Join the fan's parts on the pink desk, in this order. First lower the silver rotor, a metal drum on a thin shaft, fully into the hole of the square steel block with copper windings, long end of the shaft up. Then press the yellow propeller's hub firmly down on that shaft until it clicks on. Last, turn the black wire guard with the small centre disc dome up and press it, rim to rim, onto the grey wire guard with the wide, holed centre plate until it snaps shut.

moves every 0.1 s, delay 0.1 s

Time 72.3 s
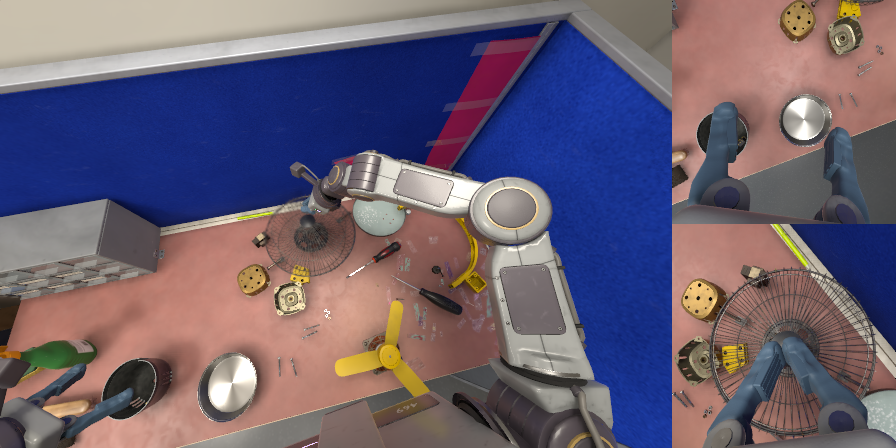C567 R481637324445582511520500598000e559572286 L414605232512591541593505462072e459526212 E483566

R501536494
R501536494501500501500
R501528496
R501518498
R500509500
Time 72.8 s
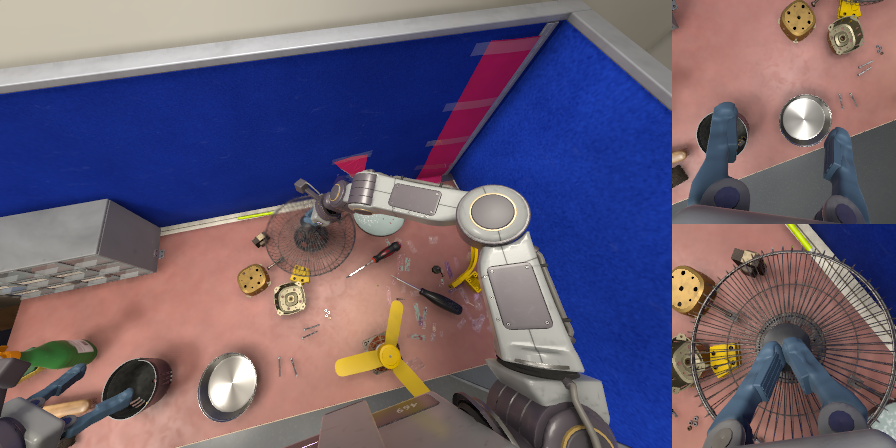C567 R481651322444582512520500598000e559579288 L414605232512591541593505462072e459526212 E483566

R499505501
R499504500
R499506500
R499508500
R499509500
R499510500
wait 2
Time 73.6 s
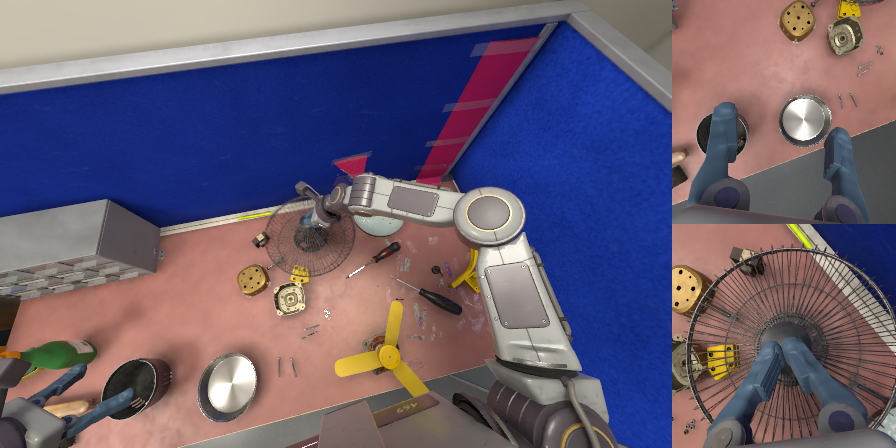C567 R481652322443581511520500598000e559581288 L414606232512591541593505462072e459526212 E483566

R499505499
R500499500500500499513
R501491500
R502483500500500499534
R502474501
R503471501500500500540
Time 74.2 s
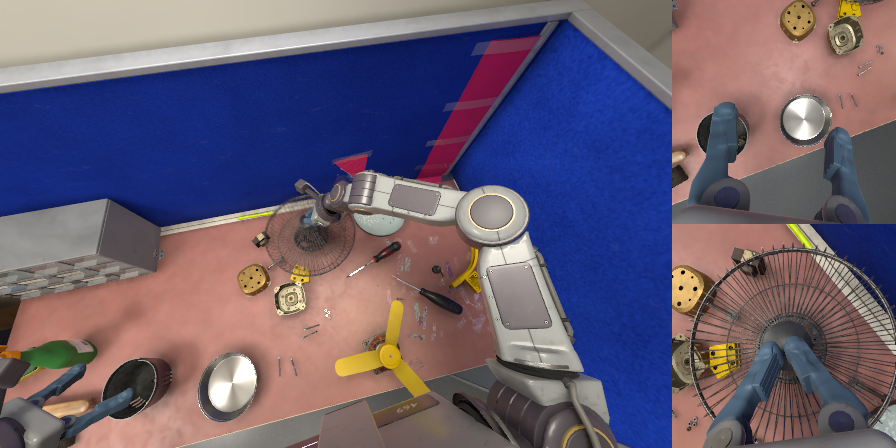C567 R481650322444582511520500598006e560579288 L414605232512591541593505462072e459526212 E483566

R504469501500500500539
R505469501500500500540
R505470501500500500540
R505472501
R503480501
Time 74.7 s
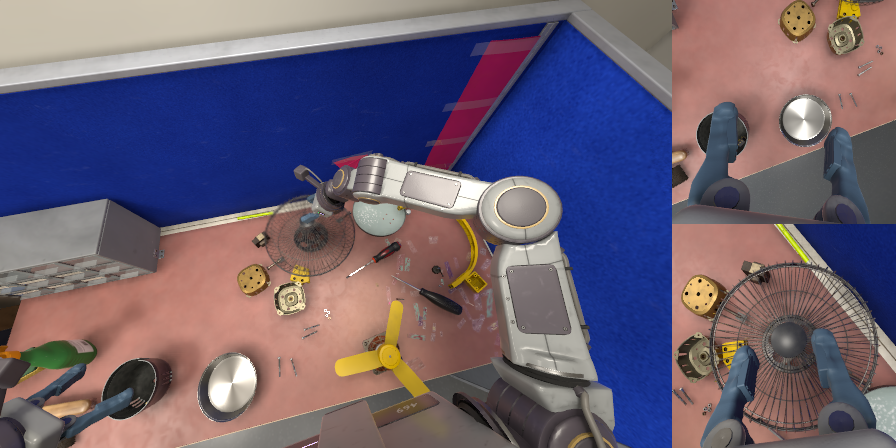C567 R483636322444582512520500598049e563571286 L414605232512591541593505462072e459526212 E483566

hold
R500498500
hold
hold
hold
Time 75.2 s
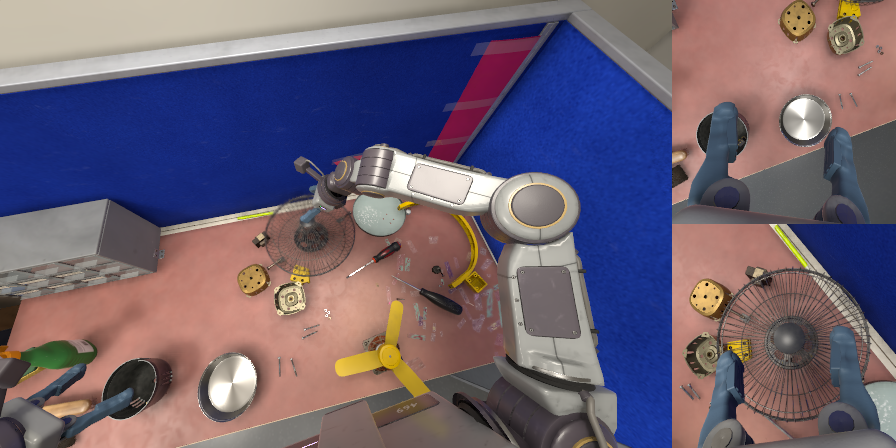C567 R484631322444582512520500598071e564569285 L414605232512591541593505462072e459526212 E483566

hold
hold
hold
hold
hold
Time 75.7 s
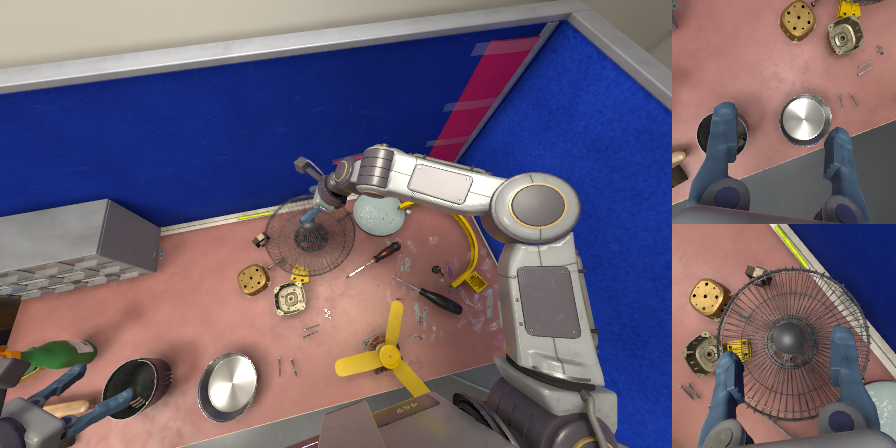C567 R484632322444582512520500598071e564569285 L414605232512591541593505462072e459526212 E483566

done
